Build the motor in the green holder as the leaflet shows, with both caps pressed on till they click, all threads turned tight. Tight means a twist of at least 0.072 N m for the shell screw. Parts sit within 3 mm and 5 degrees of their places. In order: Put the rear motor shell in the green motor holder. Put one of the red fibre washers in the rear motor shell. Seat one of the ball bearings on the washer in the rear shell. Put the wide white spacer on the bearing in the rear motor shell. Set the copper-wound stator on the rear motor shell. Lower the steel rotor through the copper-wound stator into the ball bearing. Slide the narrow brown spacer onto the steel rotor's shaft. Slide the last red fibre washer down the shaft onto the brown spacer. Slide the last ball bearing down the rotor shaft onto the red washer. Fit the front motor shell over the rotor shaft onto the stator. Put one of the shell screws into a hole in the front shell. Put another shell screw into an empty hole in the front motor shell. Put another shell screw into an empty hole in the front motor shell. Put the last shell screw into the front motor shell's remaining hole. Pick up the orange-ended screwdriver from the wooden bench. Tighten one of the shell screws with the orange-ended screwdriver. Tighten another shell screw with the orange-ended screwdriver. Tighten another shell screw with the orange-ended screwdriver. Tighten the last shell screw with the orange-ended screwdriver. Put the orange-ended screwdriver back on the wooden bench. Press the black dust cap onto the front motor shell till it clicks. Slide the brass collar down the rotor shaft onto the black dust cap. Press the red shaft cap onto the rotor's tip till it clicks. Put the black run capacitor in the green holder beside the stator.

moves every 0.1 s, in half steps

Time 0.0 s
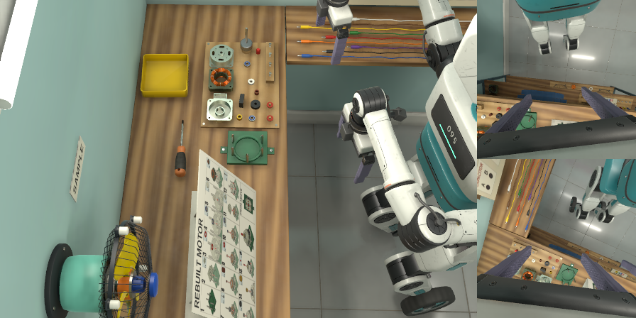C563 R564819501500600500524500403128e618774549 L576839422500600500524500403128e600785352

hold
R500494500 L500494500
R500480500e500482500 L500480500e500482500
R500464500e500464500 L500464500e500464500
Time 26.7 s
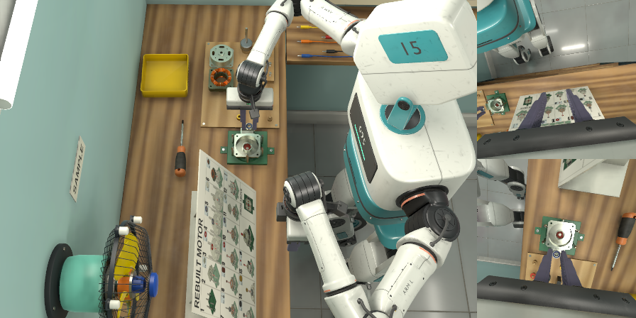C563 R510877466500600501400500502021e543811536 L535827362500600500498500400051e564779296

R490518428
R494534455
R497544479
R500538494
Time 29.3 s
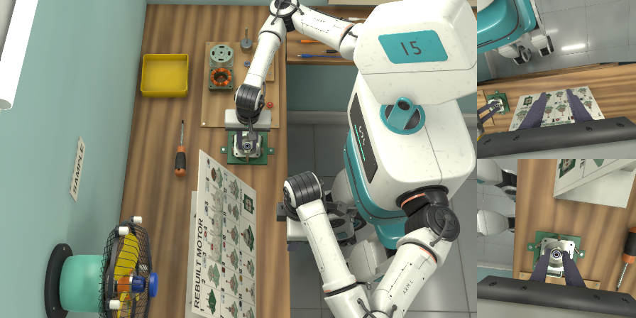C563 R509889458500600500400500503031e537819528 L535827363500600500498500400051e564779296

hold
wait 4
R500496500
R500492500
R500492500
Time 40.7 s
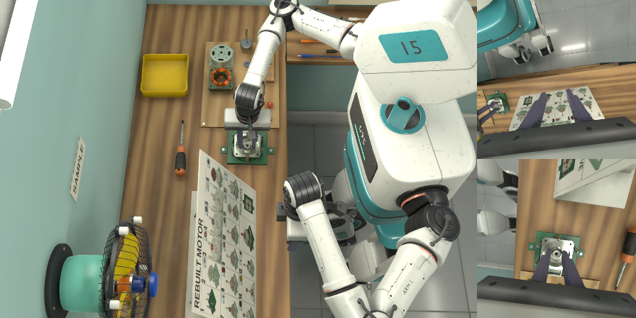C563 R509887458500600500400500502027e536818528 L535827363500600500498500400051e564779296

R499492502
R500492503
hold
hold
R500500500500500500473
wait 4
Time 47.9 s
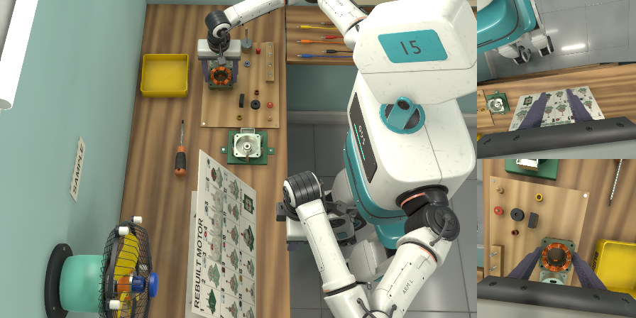C563 R488887520500600499400500502080e558808546 L535827363500600500498500400051e564779296

R502442491
R509444474
R516454451e499486502
R523470427e490490496
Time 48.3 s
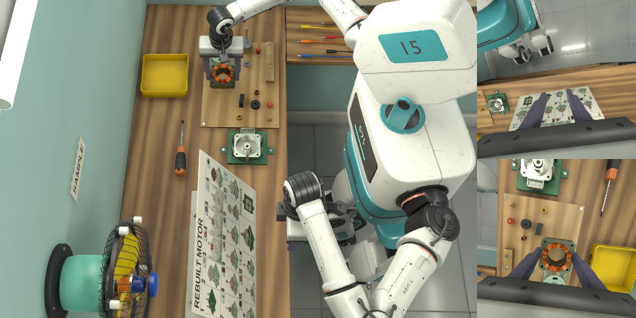C563 R490877512500600500400500502080e558806546 L535827363500600500498500400051e564779296

R529482411
R533488404
R534488405500500500500
R533490404
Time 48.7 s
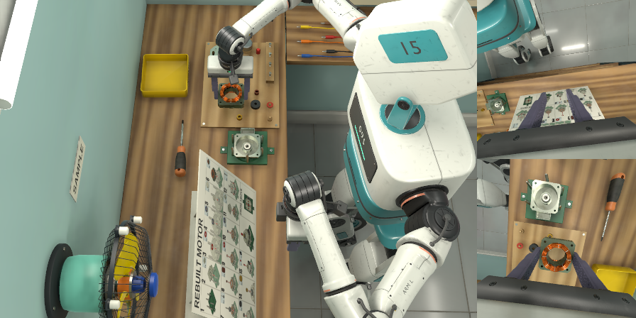C563 R498875492500600500400500502080e553807544 L535826363500600500498500400051e564779296

R533490404
R531494403
R533496404
R533498407
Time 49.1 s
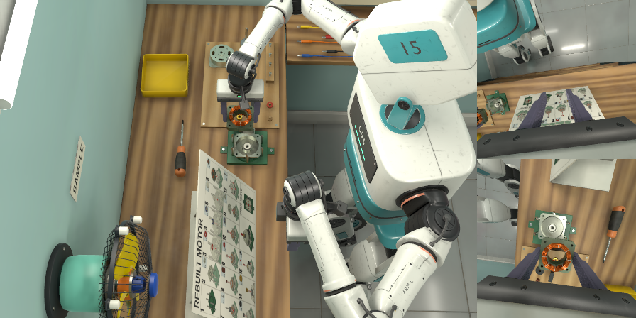C563 R505874471500600500400500502080e544810537 L535827363500600500498500400051e564779296

R529496414
R522496435
R514498459e477500478
R506498481
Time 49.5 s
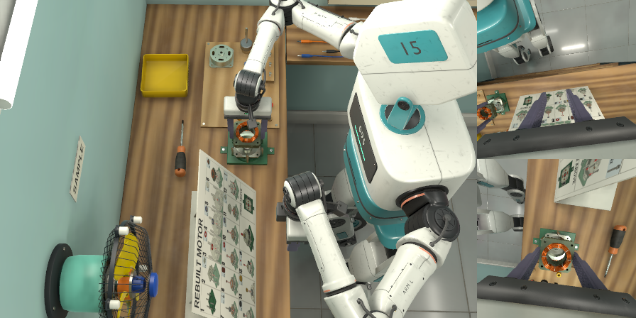C563 R509874458500600500400500502080e536813529 L535827363500600500498500400051e564779296

hold
hold
hold
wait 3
R503510500
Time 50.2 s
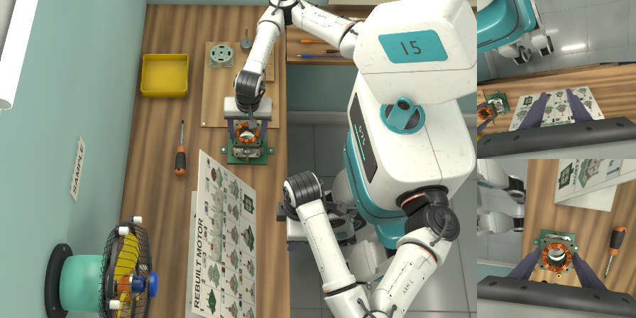C563 R509874458500600500400500502080e535813528 L535827363500600500498500400051e564779296

R503522500
R500526500
R498524499
R500522500
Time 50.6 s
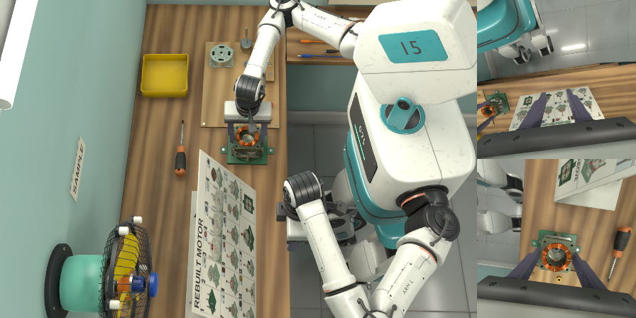C563 R509880458500600500400500502080e536815528 L535827363500600500498500400051e564779296

R503518500
R500518500
R500518500
R500516500
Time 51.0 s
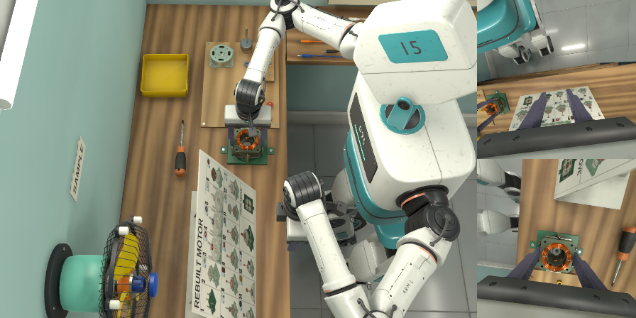C563 R509884458500600500400500502080e536817528 L535827363500600500498500400051e564779296

R500512500
R500506500
hold
hold
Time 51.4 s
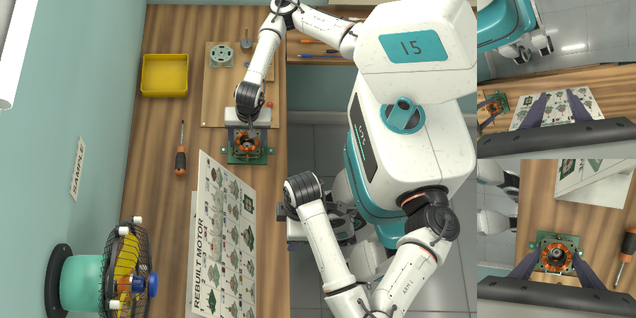C563 R509886458500600500400500502080e537818528 L535827363500600500498500400051e564779296

R500502500500500500512
hold
hold
hold
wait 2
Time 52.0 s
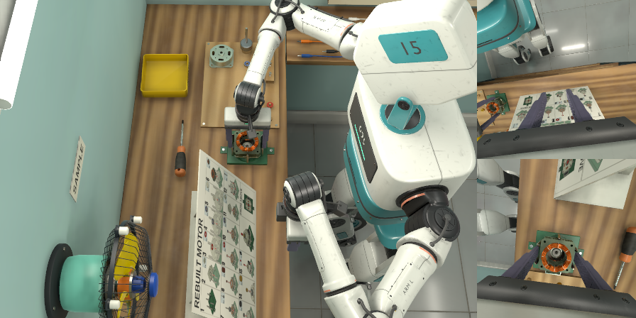C563 R509887458500600500400500502092e537818528 L535827363500600500498500400051e564779296

hold
hold
R500488500
R502474501
R500456503
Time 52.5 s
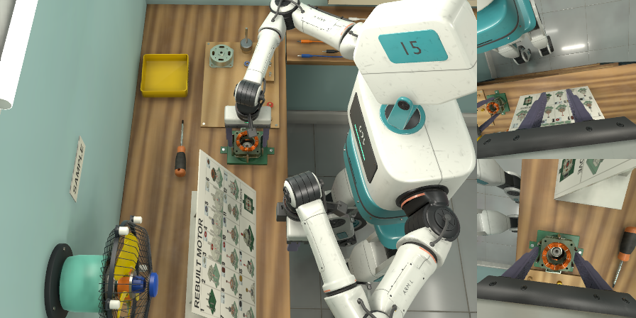C563 R509884458500600500400500502092e537817528 L535827363500600500498500400051e564779296

R499444510500500500460
R500450537501500498460
R500462564501500498460
R501474588500500500460
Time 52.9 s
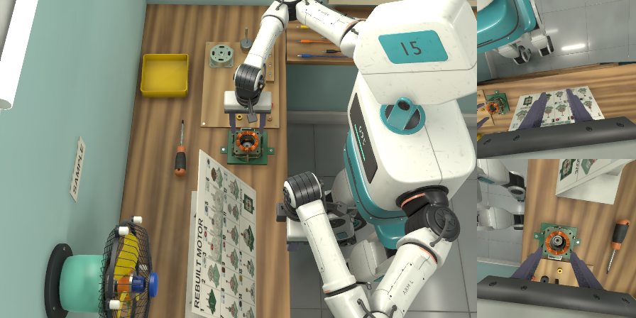C563 R509874466500600500400500502060e541811534 L535827362500600500498500400051e564779296

R501482603500500500460
R501488609500500500467
R499488608
R498488609
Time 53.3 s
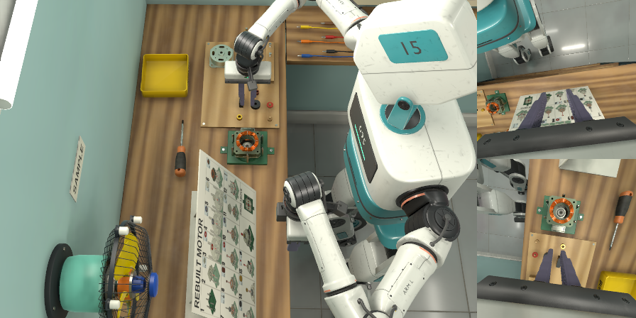C563 R509870489500600499400500502019e558805546 L535827363500600500498500400051e564779296

R500488611
R501488609
R501488609
R500488611
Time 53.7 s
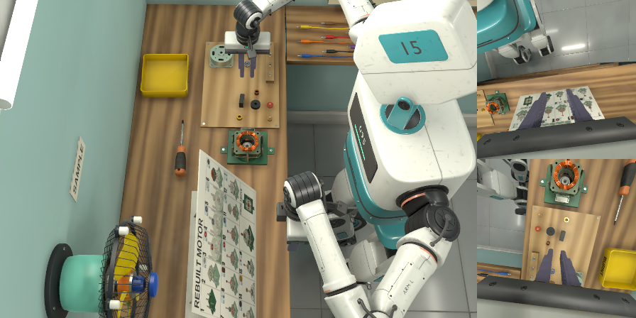C563 R509868510500600499400500502019e573798552 L535827363500600500498500400051e564779296

R500488611
R501488609
R499486608
R499488605
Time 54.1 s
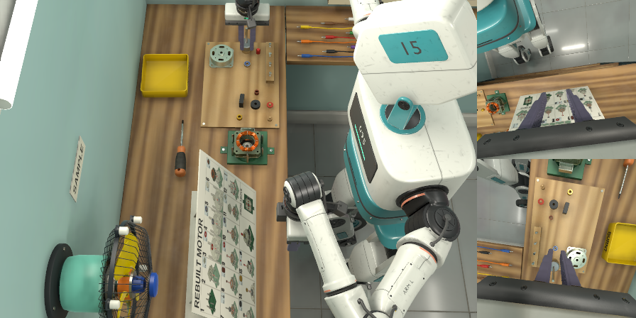C563 R509865537500600499400500502019e582794553 L535827363500600500498500400051e564779296

R500490598
R500492574
R501494545
R500498521
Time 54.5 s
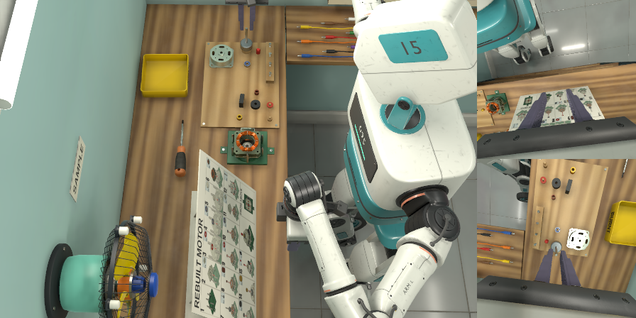C563 R509863553500600499400500502019e584793554 L535827363500600500498500400051e564779296

hold
hold
hold
hold
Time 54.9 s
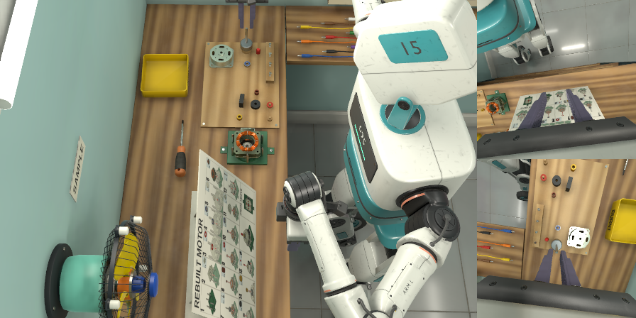C563 R509863554500600500400500502019e584793554 L535827363500600500498500400051e564779296

hold
hold
R500508500
R499520502
R499534502
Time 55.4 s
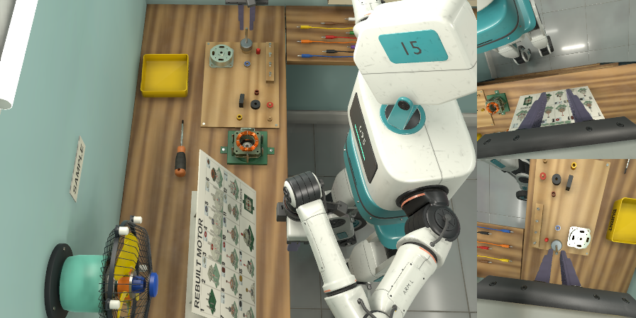C563 R508866554500600500400500502019e584793554 L535827362500600500498500400051e564779296

R500540500
R500536500
R500526500
R500514500
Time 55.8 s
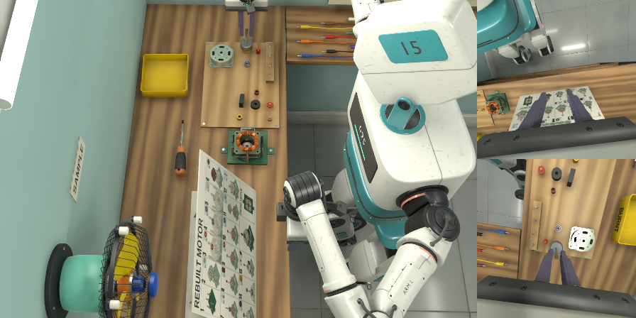C563 R509873554500600500400500502019e583794553 L535827363500600500498500400051e564779296

hold
hold
R500498500500502500481
hold
hold
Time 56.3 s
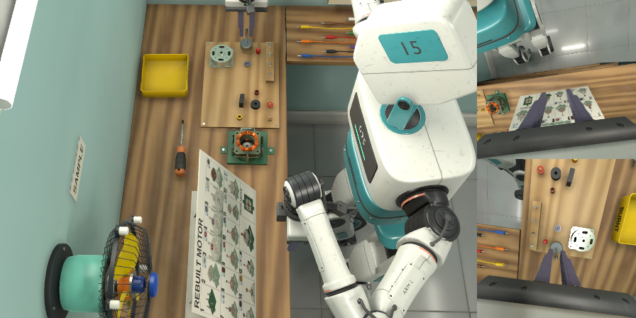C563 R509873554500600500400500503019e583794553 L535827363500600500498500400051e564779296

R500500500
hold
hold
hold
hold
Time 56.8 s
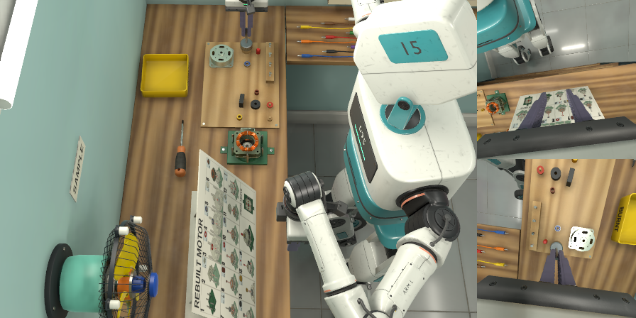C563 R509873554500600500400500503007e583794553 L535827363500600500498500400051e564779296

R500490500e503508503
R500476500
R500456494
R500444484
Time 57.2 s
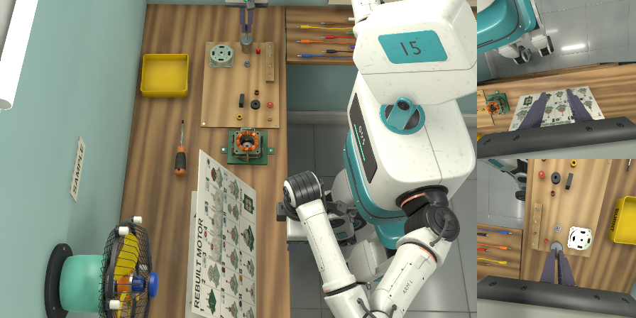C563 R509868554500600500400500503007e583795554 L535827363500600500498500400051e564779296

R500450460
R499464433
R499478409
R499488397
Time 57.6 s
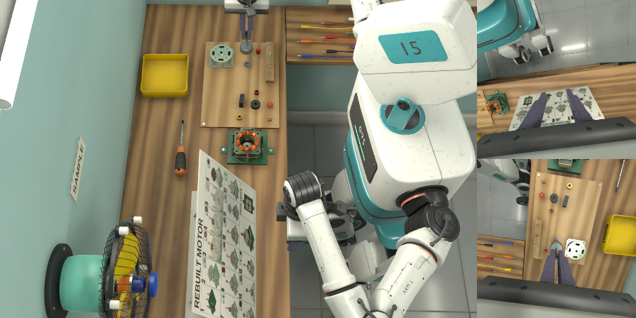C563 R509860538500600500400500503007e583795553 L535827363500600500498500400051e564779296

R501492392
R499490391
R500490389
R500490389
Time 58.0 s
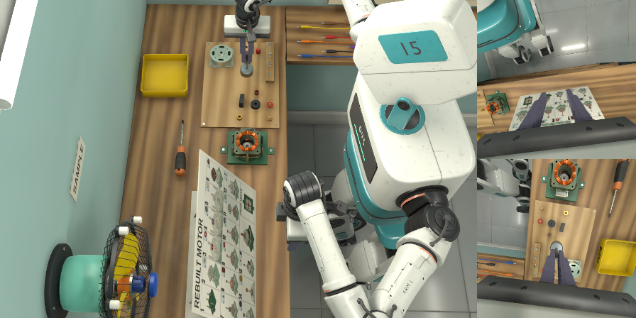C563 R509858514500600501400500503007e574798552 L535827363500600500498500400051e564779296

R501492392e436516485
R501492392e430514477
R499490391e423514470
R499492391e418518461
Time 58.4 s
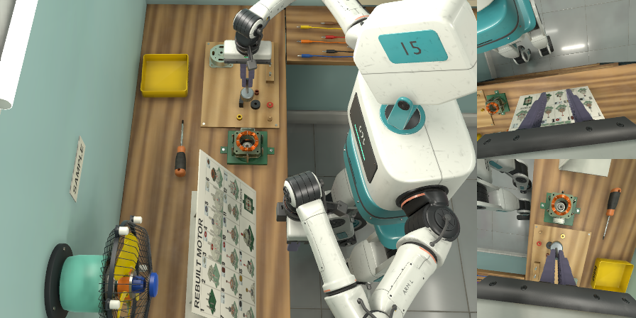C563 R509856490500600501400500503007e559801547 L535827363500600500498500400051e564779296

R499492391
R502494391
R501496395
R500496402
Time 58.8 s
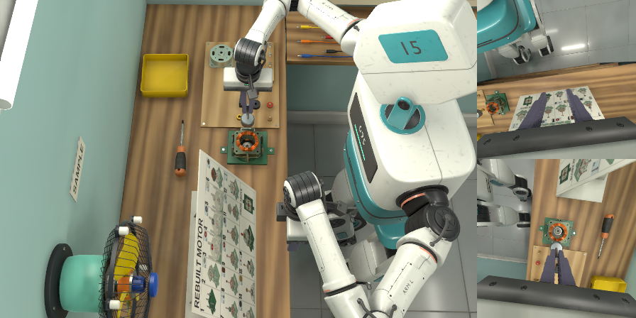C563 R509855469500600500400500503007e541805535 L535827363500600500498500400051e564779296

R499498428
R499498455
R501498480
hold
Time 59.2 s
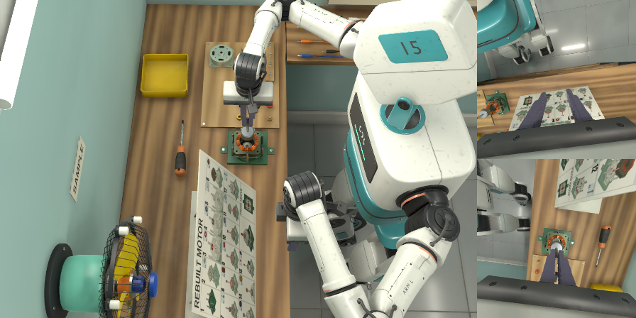C563 R509855458500600500400500503007e533807527 L535827363500600500498500400051e564779296

hold
R500500500
hold
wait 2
R500510500
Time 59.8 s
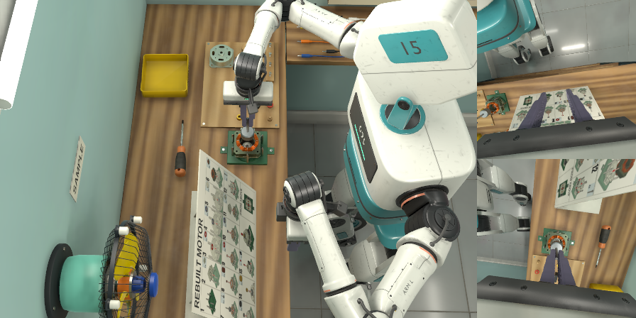C563 R509855458500600500400500503007e533807527 L535827363500600500498500400051e564779296

R500524500
R500538500
R500542500
R500536500
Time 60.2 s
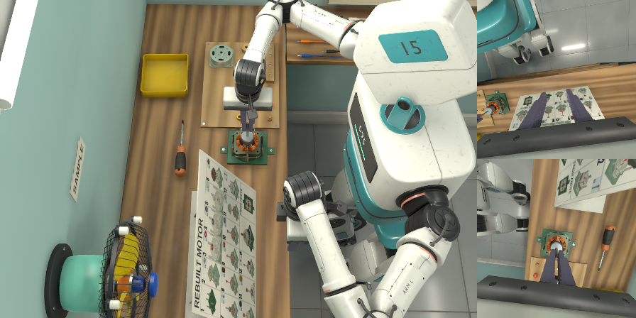C563 R509863458500600500400500503007e534810527 L535827363500600500498500400051e564779296

R500526500
R500518500
R500516500
R500516500
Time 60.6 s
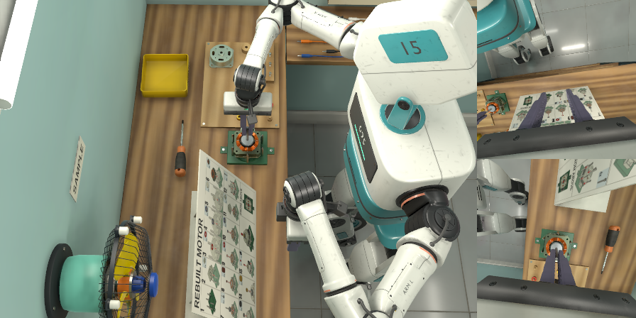C563 R509868458500600500400500503007e535812528 L535827363500600500498500400051e564779296

R500514500
R500510500
R500508500
hold
